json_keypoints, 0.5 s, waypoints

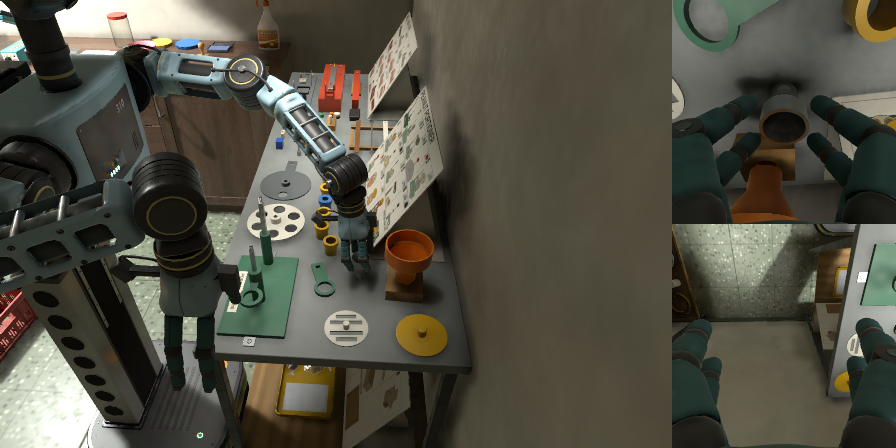R 404 -401 1147, 0 0 -100, 0 100 0, 112, tips 19 -66 131, 19 66 131, -19 66 131, -19 -66 131. L 599 -5 916, 17 -2 -99, 13 99 0, 41, tips 19 29 131, 19 -29 131, -19 -29 131, -19 29 131. Base. Camera 588 -749 1631, -5 77 -64, 100 6 0
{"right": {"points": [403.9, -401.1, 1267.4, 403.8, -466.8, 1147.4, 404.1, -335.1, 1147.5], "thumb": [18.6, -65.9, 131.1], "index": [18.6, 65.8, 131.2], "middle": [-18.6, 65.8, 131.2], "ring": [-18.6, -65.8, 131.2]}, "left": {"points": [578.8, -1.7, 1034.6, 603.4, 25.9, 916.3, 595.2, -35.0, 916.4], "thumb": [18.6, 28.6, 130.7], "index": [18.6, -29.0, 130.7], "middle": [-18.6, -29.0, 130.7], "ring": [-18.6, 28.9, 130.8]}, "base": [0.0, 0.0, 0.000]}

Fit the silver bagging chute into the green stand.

{"right": {"points": [403.9, -401.2, 1267.4, 403.7, -467.0, 1147.4, 404.1, -335.3, 1147.5], "thumb": [18.6, -65.8, 131.2], "index": [18.6, 65.7, 131.2], "middle": [-18.6, 65.7, 131.2], "ring": [-18.6, -65.7, 131.2]}, "left": {"points": [578.6, -1.6, 1034.6, 601.1, 8.2, 916.4, 597.6, -17.2, 916.4], "thumb": [18.7, 10.9, 127.1], "index": [18.6, -6.6, 125.1], "middle": [-18.6, -5.7, 125.3], "ring": [-18.6, 6.2, 125.3]}}
